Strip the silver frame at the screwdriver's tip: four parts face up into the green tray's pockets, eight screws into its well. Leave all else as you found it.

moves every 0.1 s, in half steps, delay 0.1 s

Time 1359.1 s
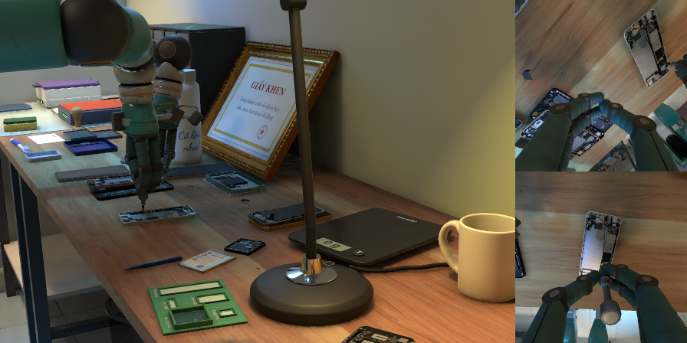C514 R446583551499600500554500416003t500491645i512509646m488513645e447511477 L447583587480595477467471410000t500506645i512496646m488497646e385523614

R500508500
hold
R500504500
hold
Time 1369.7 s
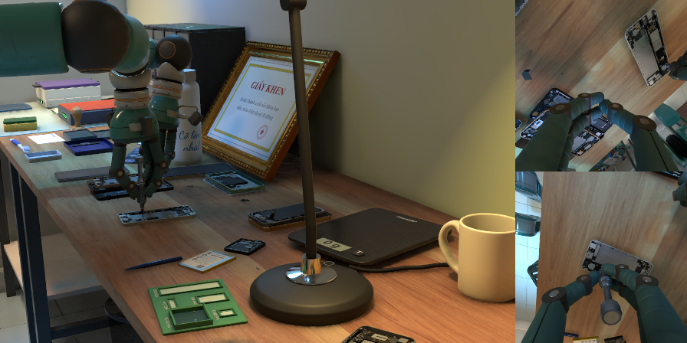C514 R444584550500600500571500571003t500491645i512509646m488513645e447513477 L447583587480595477467471410000t500506645i512496646m488497646e385523614

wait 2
R500498498
R500494498e500488500
R500492500t500518490i500492497m500479490
Rt500514493i500496498m500482492
hold
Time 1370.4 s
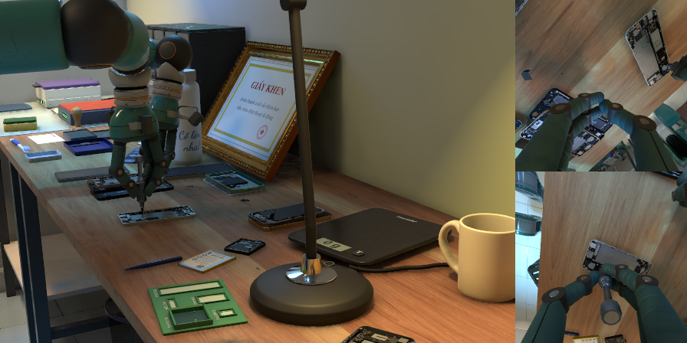C514 R444583550500600500571500571003t500491645i512509646m488513645e447511477 L447583587480595477467471410000t500506645i512496646m488497646e385523614

R502500498
R502502498
R500504498
R500504500
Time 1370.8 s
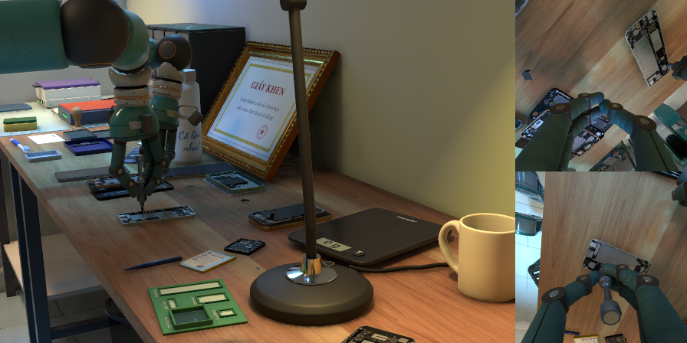C514 R444583550500600500571500571004t500490645i512509646m488513645e447511476 L447583587480595477467471410000t500506645i512496646m488497646e385523614

R500504500
R500504500
R500504500
Rt500516492i500494498
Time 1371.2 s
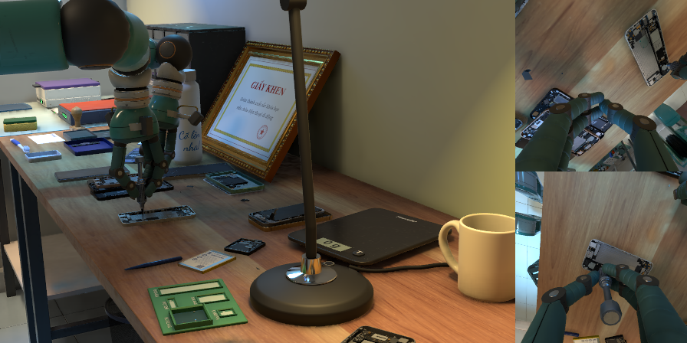C514 R444584550500600500571500571004t500490645i512509646m488513645e447512476 L447583587480595477467471410000t500506645i512496646m488497646e385523614

R500504500t500518491i500493498m500480491
Rt500520490i500491497m500478490
Rt500521489i500490496m500477489
hold
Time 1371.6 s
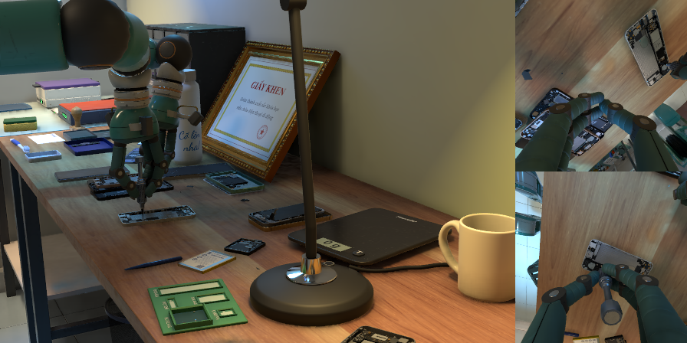C514 R444584550500600500571500571003t500491645i512509646m488513645e447512476 L447583587480595477467471410000t500506645i512496646m488497646e385523614

hold
hold
hold
hold
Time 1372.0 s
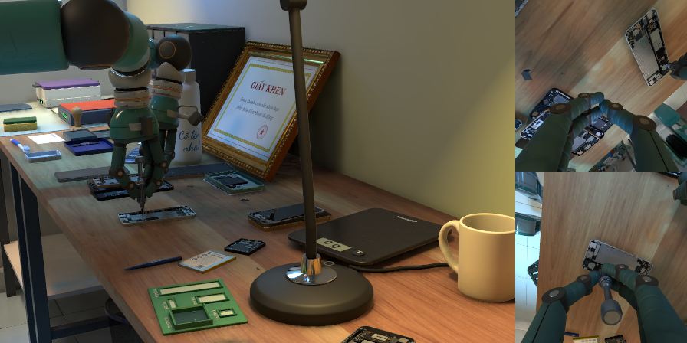C514 R444584550500600500571500571003t500491645i512509646m488513645e447512476 L447583587480595477467471410000t500506645i512496646m488497646e385523614

hold
hold
hold
hold
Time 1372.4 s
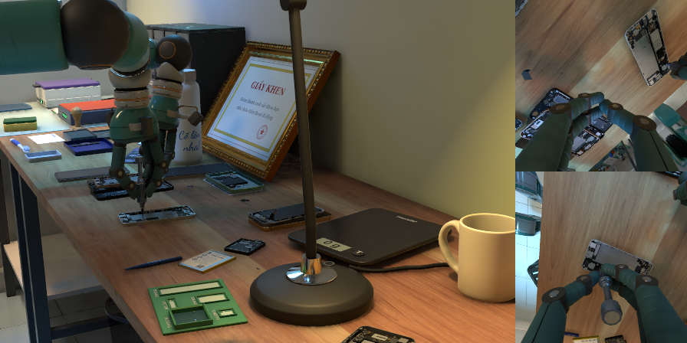C514 R444584550500600500571500571003t500491645i512509646m488513645e447512477 L447583587480595477467471410000t500506645i512496646m488497646e385523614

hold
R500498498
R500494498
Rt500518490i500492497m500479490
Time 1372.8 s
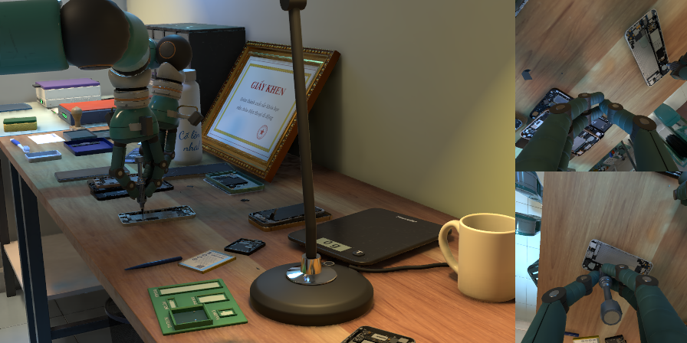C514 R444584549500600500571500571003t500491645i512509646m488513645e447511476 L447583587480595477467471410000t500506645i512496646m488497646e385523614

Rt500514493i500496498m500482492
hold
R500500498
hold
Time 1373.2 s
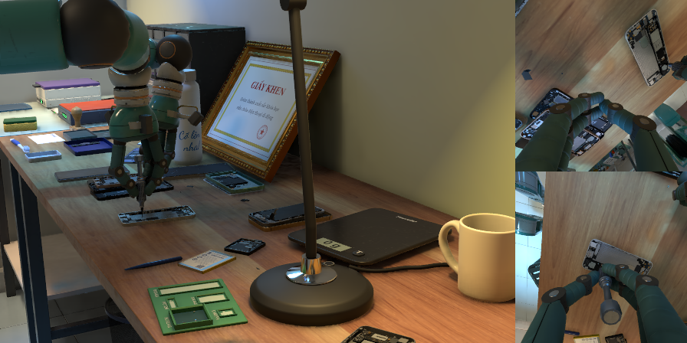C514 R444583549500600500571500571004t500490645i512509646m488513645e447511476 L447583587480595477467471410000t500506645i512496646m488497646e385523614

R500502500
R502504500
R500506500
R500504500
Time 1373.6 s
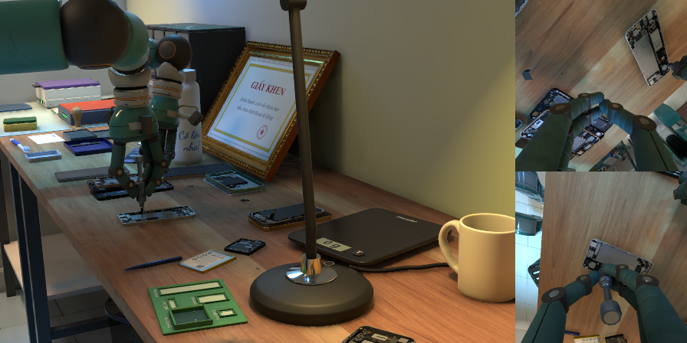C514 R444584549500600500571500571004t500490645i512509646m488513645e447512476 L447583587480595477467471410000t500506645i512496646m488497646e385523614

R500504500
Rt500517492i500493498m500481491
Rt500516492i500494498
Rt500518491i500493497m500480491
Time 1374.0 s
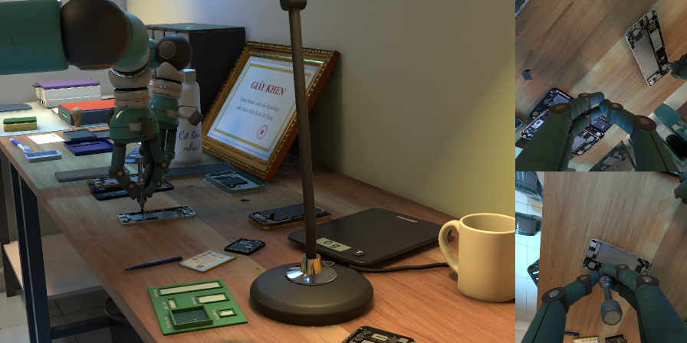C514 R444584549500600500571500571004t500490645i512509646m488513645e447512476 L447583587480595477467471410000t500506645i512496646m488497646e385523614

Rt500520489i500491496m500478489
Rt500521489i500490496
hold
hold
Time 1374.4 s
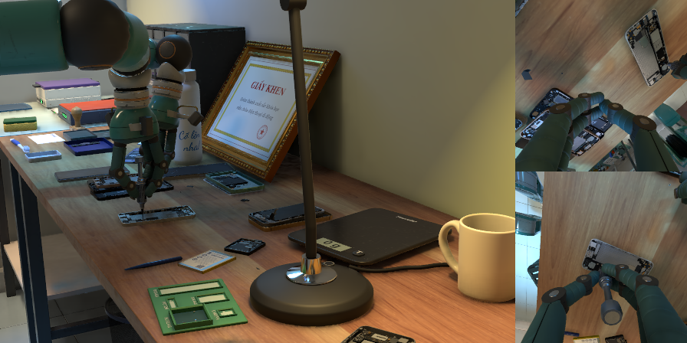C514 R444584549500600500571500571003t500491645i512509646m488513645e447512476 L447583587480595477467471410000t500506645i512496646m488497646e385523614

hold
hold
hold
hold
hold
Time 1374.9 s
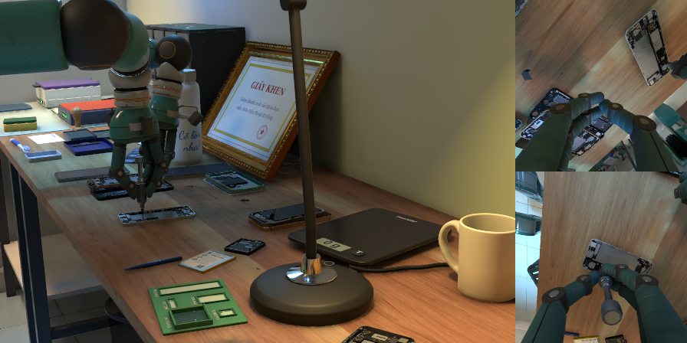C514 R444584549500600500571500571003t500491645i512509646m488513645e447512476 L447583587480595477467471410000t500506645i512496646m488497646e385523614

hold
R500504500500494500500
R500504498500470500500
R499504496500442500500
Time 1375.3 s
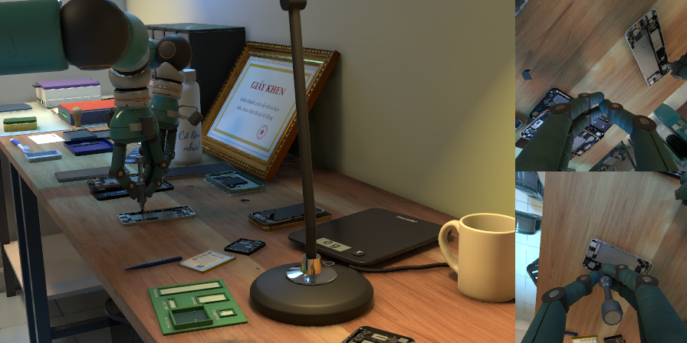C514 R444584549500600500564500577003t500491645i512509646m488513645e447512476 L447583587480595477467471410000t500506645i512496646m488497646e385523614

R499504496500418500500
R499504496498402500500e500500498
R501504496498396500500
R502504498498394500500
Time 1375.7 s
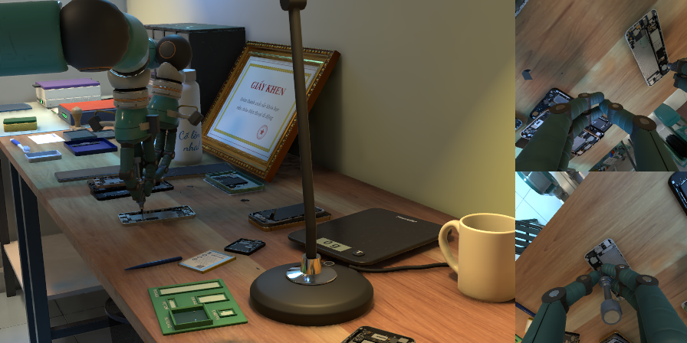C514 R444584549500600500503500600003t500491645i512509646m488513645e447512475 L447583587480595477467471410000t500506645i512496646m488497646e385523614

R503504495500394502500e500500500
R504504497500394502500
R504504497500396500500
R502504498500402500500
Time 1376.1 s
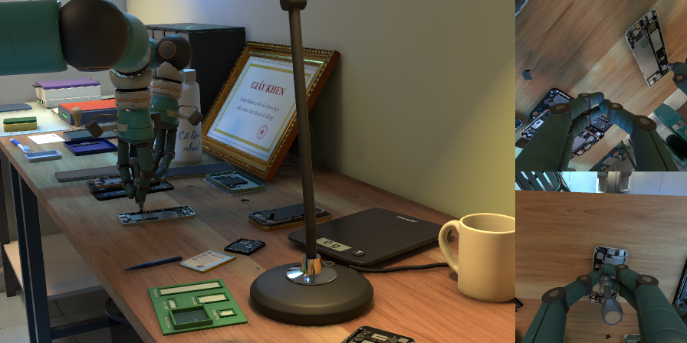C514 R445584548500600500433500574003t500491645i512509646m488513645e447512475 L447583587480595477467471410000t500506645i512496646m488497646e385523614

R502504498498438500500
R502504500498476500500
hold
R500504500500500500500
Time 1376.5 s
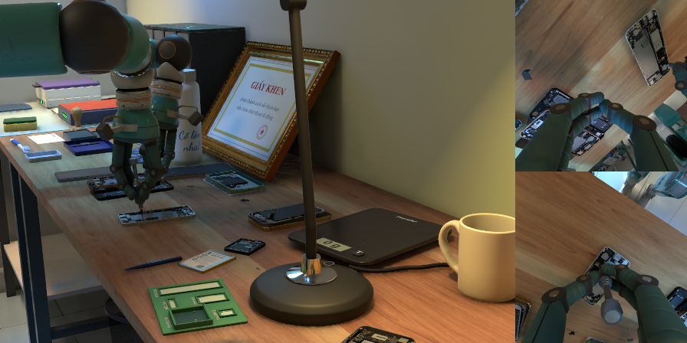C514 R445584548500600500415500552003t500491645i512509646m488513645e447513475 L447583587480595477467471410000t500506645i512496646m488497646e385523614

hold
hold
hold
hold
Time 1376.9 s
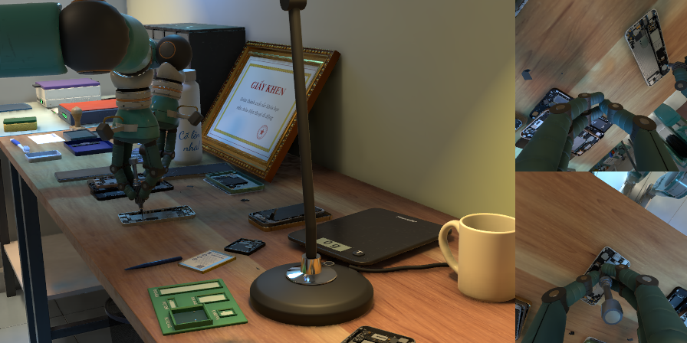C514 R445584548500600500415500552003t500491645i512509646m488513645e447513475 L447583587480595477467471410000t500506645i512496646m488497646e385523614

hold
hold
hold
hold
hold
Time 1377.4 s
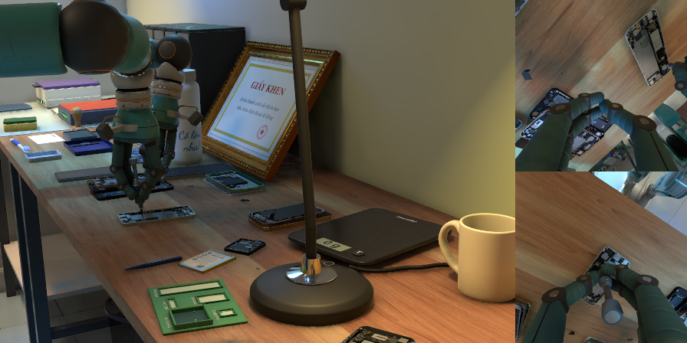C514 R445584548500600500415500552003t500491645i512509646m488513645e447513475 L447583587480595477467471410000t500506645i512496646m488497646e385523614

hold
R502504500500470500500e500496500
R502504500500440500500
R504504499500418500500
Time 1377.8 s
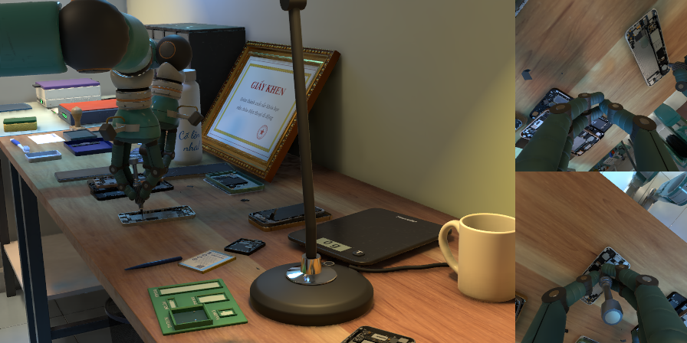C514 R445584548500600500408500539003t500491645i512509646m488513645e447513475 L447583587480595477467471410000t500506645i512496646m488497646e385523614

R504504499500404500500
R504504501498396500500e500500502
R502504502498396500500
R503504504500396500500
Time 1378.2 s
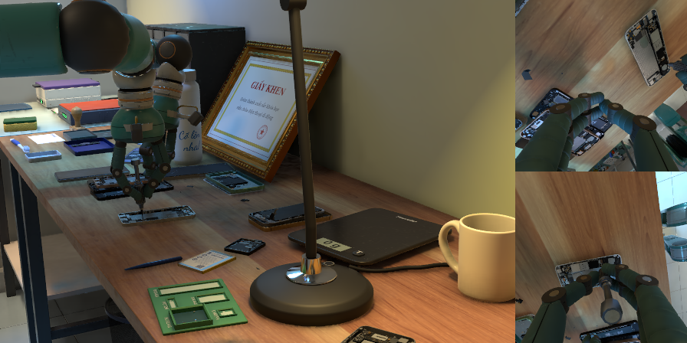C514 R446584548500600500407500462003t500491645i512509646m488513645e448513475 L447583587480595477467471410000t500506645i512496646m488497646e385523614

R503504504500396500500e499500506
R500504502500396500500
R500504502500404500500
R500504502500438500500
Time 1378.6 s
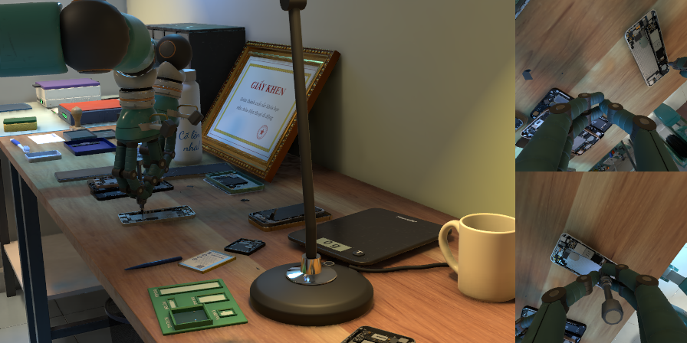C514 R446584549500600500457500410003t500491645i512509646m488513645e447513475 L447583587480595477467471410000t500506645i512496646m488497646e385523614

hold
hold
hold
hold
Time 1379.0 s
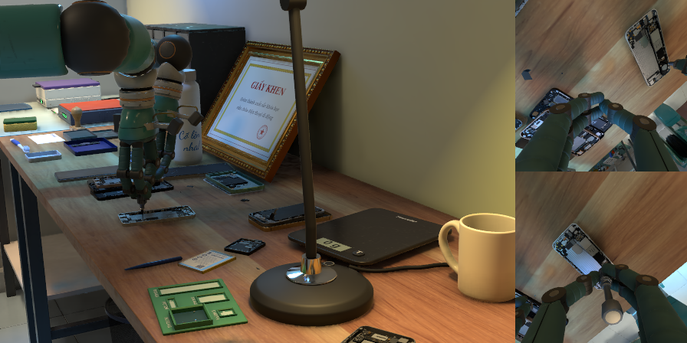C514 R446584549500600500467500406003t500491645i512509646m488513645e447513475 L447583587480595477467471410000t500506645i512496646m488497646e385523614

hold
hold
hold
hold
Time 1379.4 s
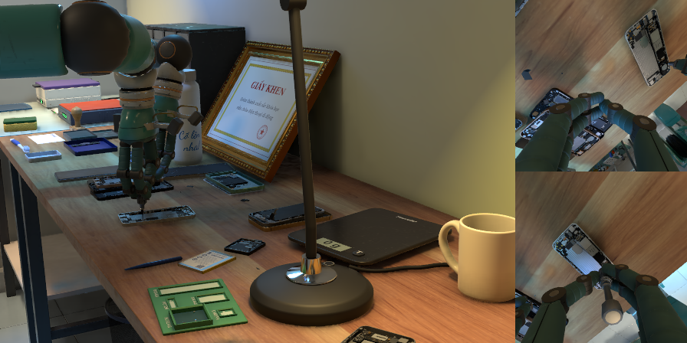C514 R446584549500600500467500406003t500491645i512509646m488513645e447513475 L447583587480595477467471410000t500506645i512496646m488497646e385523614

hold
hold
hold
hold
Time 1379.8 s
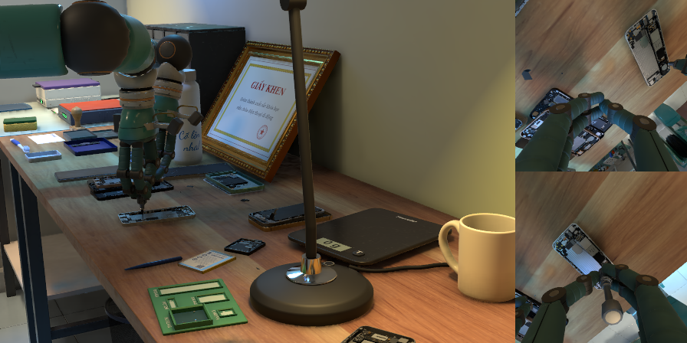C514 R446584549500600500467500406003t500491645i512509646m488513645e447513475 L447583587480595477467471410000t500506645i512496646m488497646e385523614

R500500500
R500494500
R500488500
R500482500500506500500t500515493i500494498m500482492
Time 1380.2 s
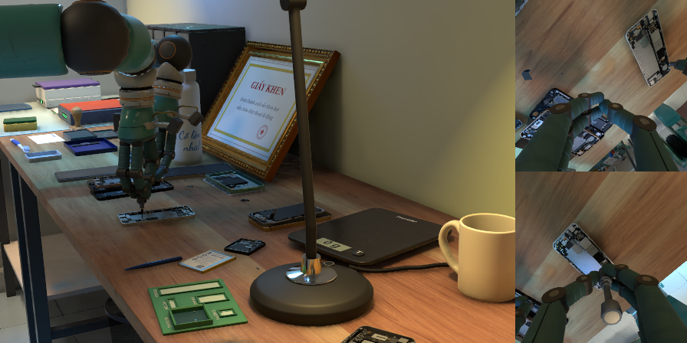C514 R446583549500600500467500406003t500491645i512509646m488513645e447513475 L447583587480595477467471410000t500506645i512496646m488497646e385523614

R500486498500542500500t500514493i500495498e500486500
R499494496500582500500m500483492e500488498
R499500496500600500500
R500500498500602500500t500517491i500493497m500481491
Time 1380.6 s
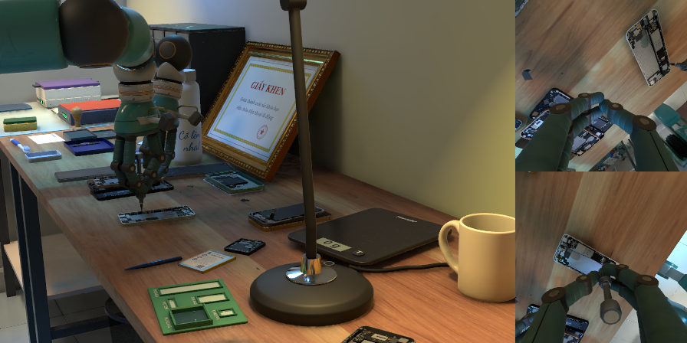C514 R446581549500600500426500432004t500490645i512509646m488513645e447511475 L447583587480595477467471410000t500506645i512496646m488497646e385523614

R497500496500602500500t500519490i500491496m500480490
R495498497500602500500t500521489i500490496m500478490e500494500
R495500497500604500500
R498500498500604500500
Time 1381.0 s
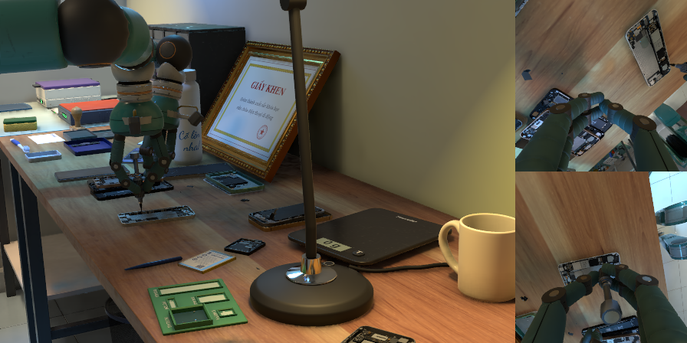C514 R446581548500600500400500502003t500491645i512509646m488513645e447511474 L447583587480595477467471410000t500506645i512496646m488497646e385523614

R498500500500604500500e500498500
R496500501500604500500
R496500501500602500500
R496500501500602500500e499492504
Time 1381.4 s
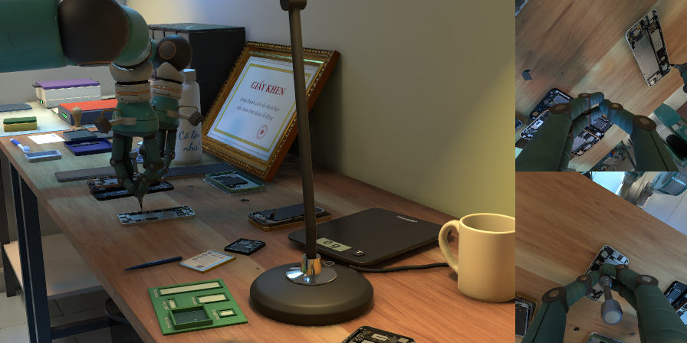C514 R445581548500600500429500570003t500491645i512509646m488513645e447511474 L447583587480595477467471410000t500506645i512496646m488497646e385523614

R496500503500604500500
R496500503500604500500
R496502503500604500500
R499500504500596500500e500498502
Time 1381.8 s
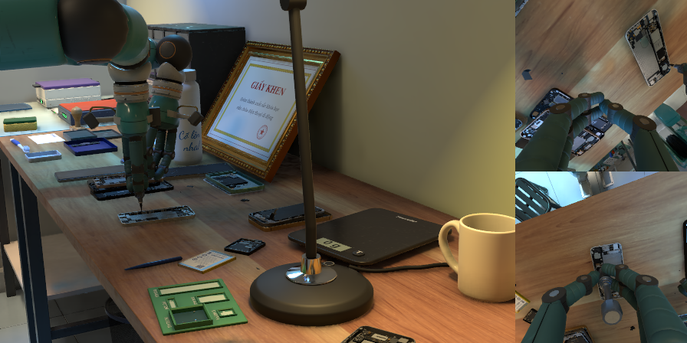C514 R444581548500600500487500599003t500491645i512509646m488513645e447510475 L447583587480595477467471410000t500506645i512496646m488497646e385523614

R498500502500560500500
R500500500500522500500
Rt500518490i500492496m500479490
Rt500514493i500495498m500482492
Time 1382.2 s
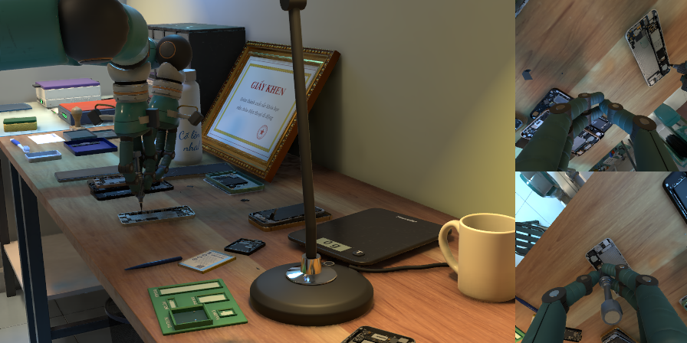C514 R444581549500600500524500597003t500491645i512509646m488513645e447510475 L447583587480595477467471410000t500506645i512496646m488497646e385523614

R500500500500500500500
hold
hold
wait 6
R500500502500544500500
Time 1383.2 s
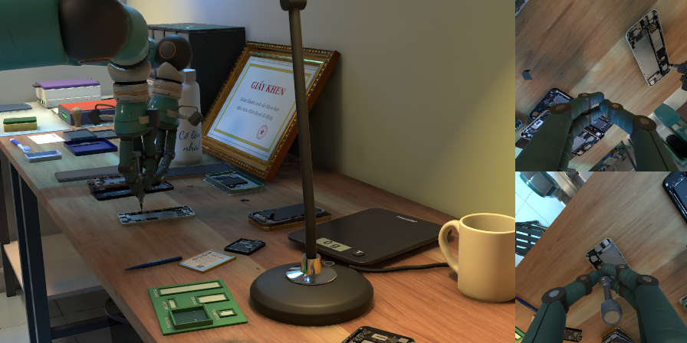C514 R444581549500600500524500597004t500490645i512509646m488513645e447510475 L447583587480595477467471410000t500506645i512496646m488497646e385523614

R501500504500586500500
R501500504500604500500t500516493i500494498e499494506
R501500504500604500500t500518491i500492497m500480491
R501498504502604500500t500520490i500490496m500479490
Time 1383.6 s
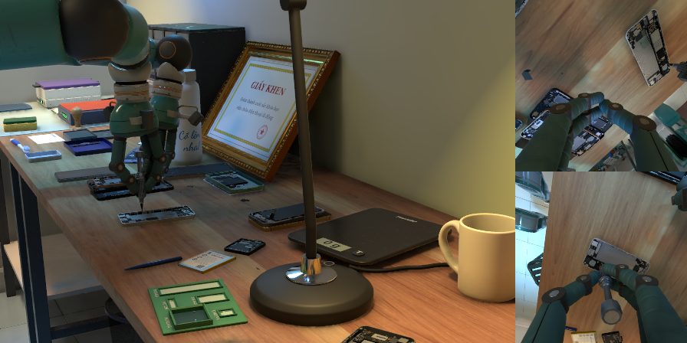C514 R444581549500600499574501567004t500490645i512509646m488513646e447509476 L447583587480595477467471410000t500506645i512496646m488497646e385523614

R502500502500604500500t500521488i500489495m500478489e500498500
R504500501500606500500
R503500504500606500500
R502500502500604498500e499492504
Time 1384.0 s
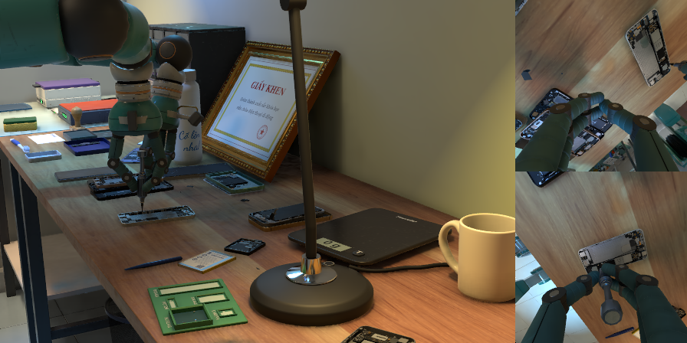C514 R445581550499600500600501496003t500491645i512509646m488513645e447509477 L447583587480595477467471410000t500506645i512496646m488497646e385523614

R504500499500604498500
R506498499502604500500
R504502499502598500500
R502506500500562500500e500498500
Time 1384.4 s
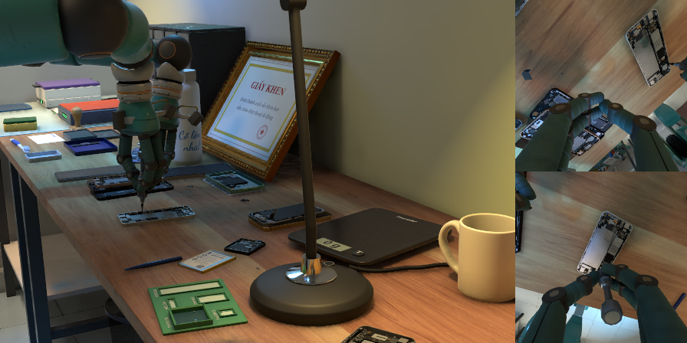C514 R446581550500600500563500422003t500491645i512509646m488513645e447508477 L447583587480595477467471410000t500506645i512496646m488497646e385523614

R500510500
R500510500500504500500t500518491i500492497m500479491
R500510500t500514493i500495498m500482492
R500508500
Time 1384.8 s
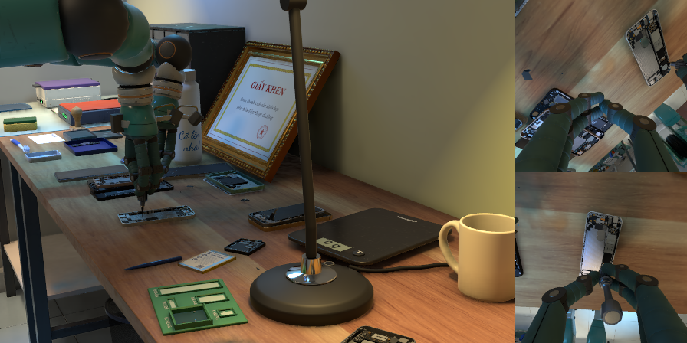C514 R446583550500600500555500416003t500491645i512509646m488513646e447508477 L447583587480595477467471410000t500506645i512496646m488497646e385523614

R500504500
R500504500
hold
Rt500515493i500494497
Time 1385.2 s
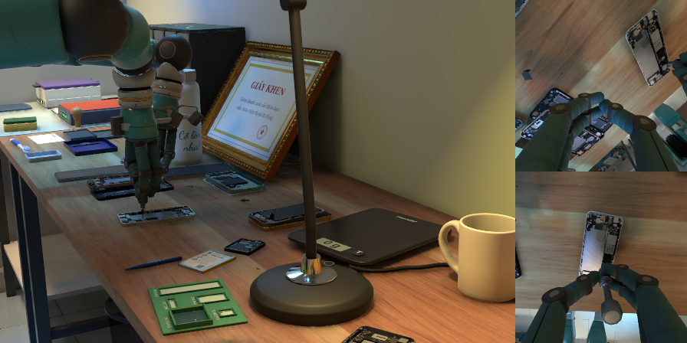C514 R446584550500600500555500416004t500490645i512509646m488513646e447509477 L447583587480595477467471410000t500506645i512496646m488497646e385523614

Rt500517491i500492496m500480491
Rt500520490i500490496m500478490
Rt500521489i500489495m500478489
hold
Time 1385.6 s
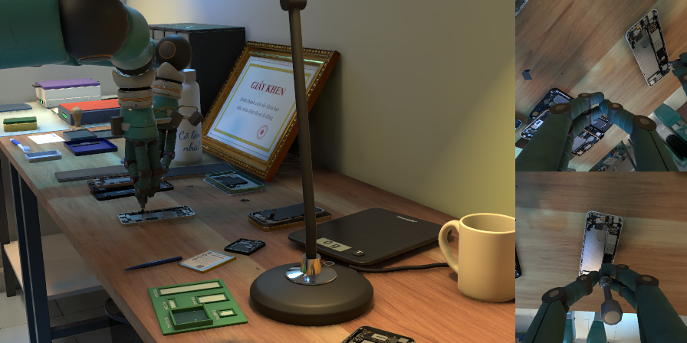C514 R446584550500600500555500416003t500491645i512509646m488513645e447509477 L447583587480595477467471410000t500506645i512496646m488497646e385523614

Rt500520489
hold
hold
hold
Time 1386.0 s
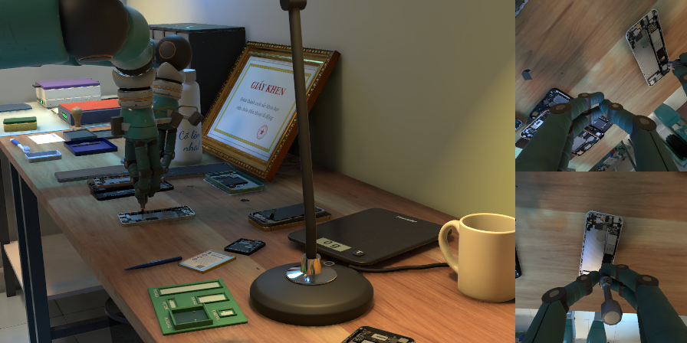C514 R446584550500600500555500416003t500491645i512509646m488513645e447509477 L447583587480595477467471410000t500506645i512496646m488497646e385523614

hold
hold
hold
hold
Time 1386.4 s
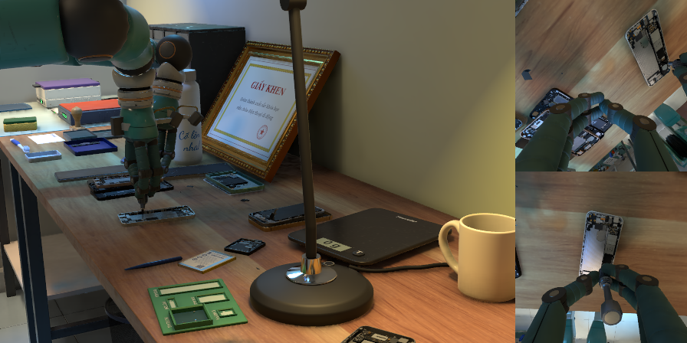C514 R446584550500600500555500416003t500491645i512509646m488513645e447509477 L447583587480595477467471410000t500506645i512496646m488497646e385523614

R500500500
R500498500
hold
Rt500515493i500494498m500482492
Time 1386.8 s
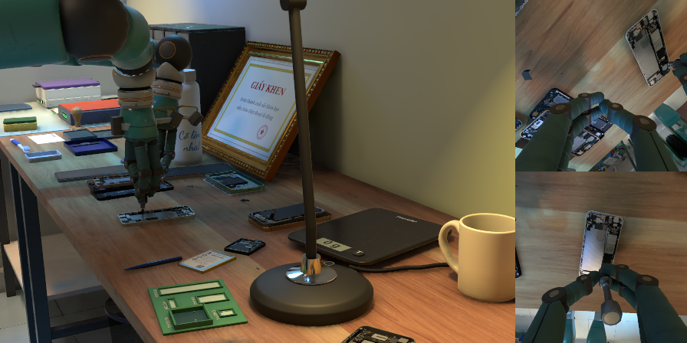C514 R446584550500600500555500416003t500491645i512509646m488513645e447509477 L447583587480595477467471410000t500506645i512496646m488497646e385523614

R500500500t500514493i500495498
R500502498
R500504498m500483492
R500504500
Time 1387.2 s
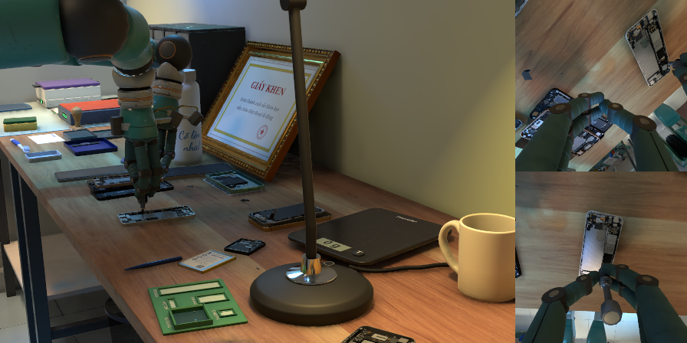C514 R446584550500600500555500417004t500490645i512509646m488513645e447509477 L447583587480595477467471410000t500506645i512496646m488497646e385523614

Rt500515493i500494498m500482492
Rt500518491i500492497m500480491
Rt500520490i500490496m500479490
Rt500521489m500478490
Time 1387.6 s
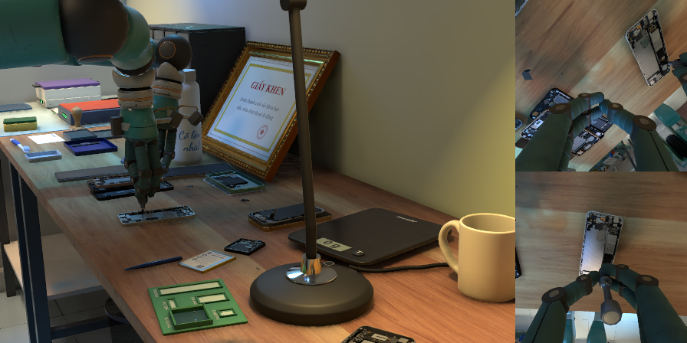C514 R446584550500600500555500416003t500491645i512509646m488513645e447509477 L447583587480595477467471410000t500506645i512496646m488497646e385523614

hold
hold
hold
hold
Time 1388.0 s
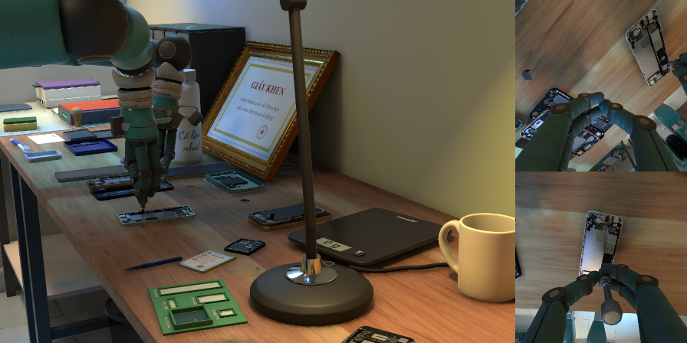C514 R446584550500600500555500416003t500491645i512509646m488513645e447509477 L447583587480595477467471410000t500506645i512496646m488497646e385523614

hold
hold
hold
hold
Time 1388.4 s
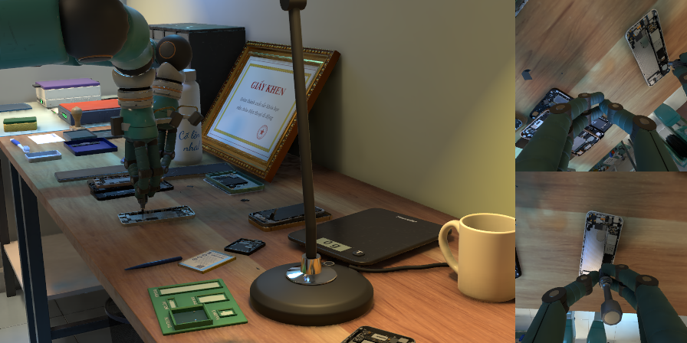C514 R446584550500600500555500416003t500491645i512509646m488513645e447509477 L447583587480595477467471410000t500506645i512496646m488497646e385523614

hold
hold
R500502498
R500498498
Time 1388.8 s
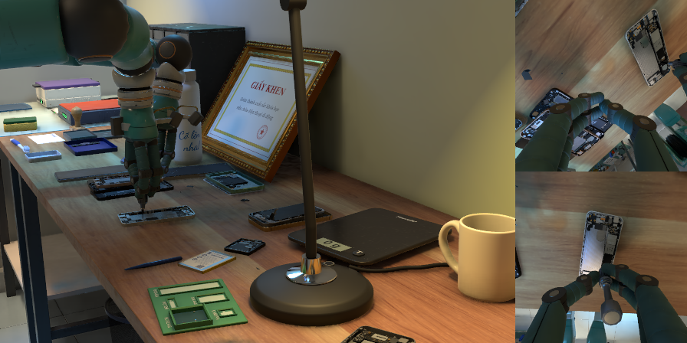C514 R446584550500600500555500417003t500491645i512509646m488513645e447509477 L447583587480595477467471410000t500506645i512496646m488497646e385523614

hold
Rt500518490i500492496m500479490
Rt500514493i500495498m500482492
R498502500
R500504500
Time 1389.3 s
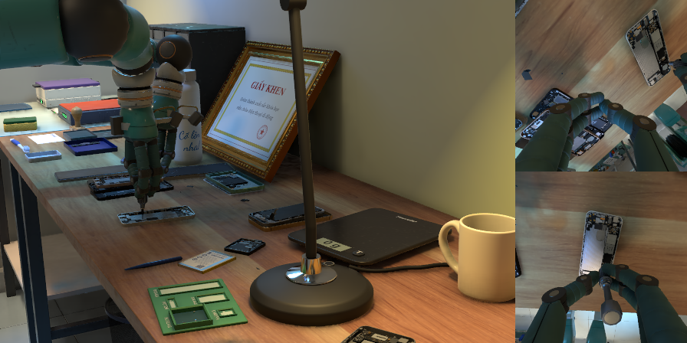C514 R446584550500600500555500416004t500490645i512509646m488513646e447509477 L447583587480595477467471410000t500506645i512496646m488497646e385523614

R500504500
R500504500t500515493i500494498
Rt500517491i500492497m500480491
Rt500520490i500490496m500478490
